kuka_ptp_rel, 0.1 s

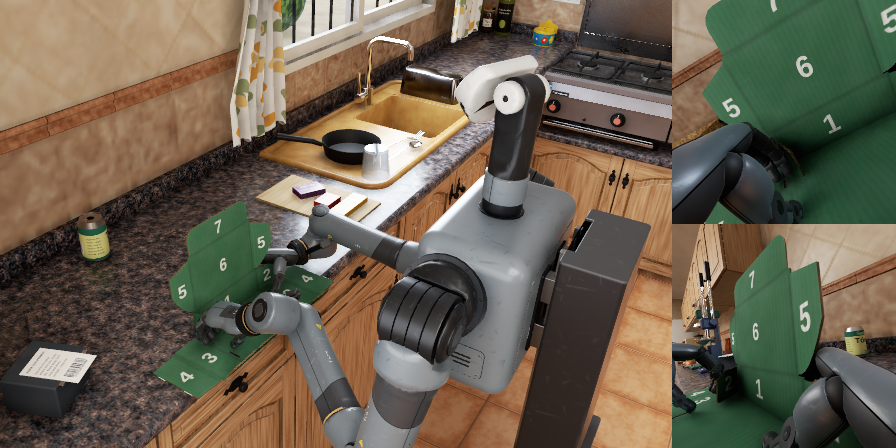R joints 23 14 5 68 92 -70 -36, 612 -114 927, -12 84 -53, 81 39 44, 51, tips 18 15 121, 27 84 125, 6 83 125, -16 83 121. L joints 2 9 -34 106 -22 -57 51, 560 59 927, 29 -16 -95, -96 -9 -27, 31, tips 17 -23 124, 26 -70 125, 6 -71 124, -15 -71 121. Torso joints 747. Base. Camera -200 928 1866, 43 -75 -50, -85 -52 4

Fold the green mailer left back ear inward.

R: PTP_REL {A1 -0.01, A2 -0.02, A3 0.00, A4 -0.07, A5 0.01, A6 0.01, A7 -0.11}
R: GRIP(66.2)
L: PTP_REL {A1 2.63, A2 0.48, A3 -1.51, A4 -2.07, A5 -0.77, A6 -1.48, A7 2.58}
L: GRIP(30.9)
